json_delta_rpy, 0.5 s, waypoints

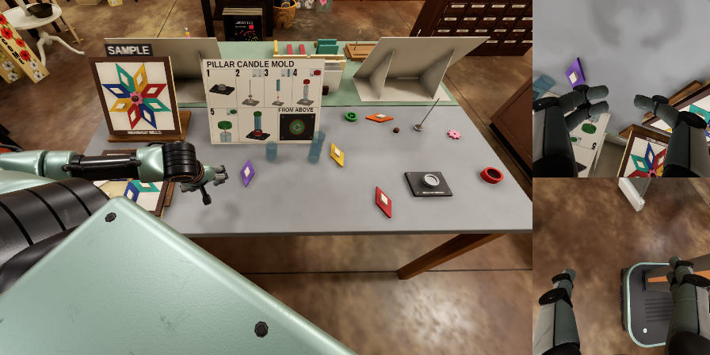R -111 -311 631, -60 16 -79, -2 98 21, 126, tips 0 -75 146, 12 74 147, -12 74 147. L 357 404 947, 34 19 -92, -78 60 -16, 31, tips 0 25 129, 12 -24 131, -12 -24 131. Base. Head 32 55. Camera 108 43 1554, 49 30 -82, 53 -85 0

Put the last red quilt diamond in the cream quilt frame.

{"right": {"position": {"x": 1.5, "y": -1.5, "z": -0.5}, "rotation": {"roll": 0.2, "pitch": 0.2, "yaw": 0.0}, "index": {"index_x": 0.0, "index_y": -0.1, "index_z": 0.0}, "middle": {"middle_x": 0.0, "middle_y": -0.1, "middle_z": 0.0}}, "left": {"position": {"x": 1.4, "y": -1.5, "z": 0.6}, "rotation": {"roll": 0.1, "pitch": 0.2, "yaw": 0.0}, "thumb": {"thumb_x": 0.0, "thumb_y": 0.5, "thumb_z": -0.4}, "index": {"index_x": 0.0, "index_y": 0.0, "index_z": 0.4}, "middle": {"middle_x": 0.0, "middle_y": 0.4, "middle_z": -0.1}}, "base": {"forward": 75.3, "left": -100.5, "turn_left": -5.5}, "head": {"pan": -0.1, "tilt": 0.0}}
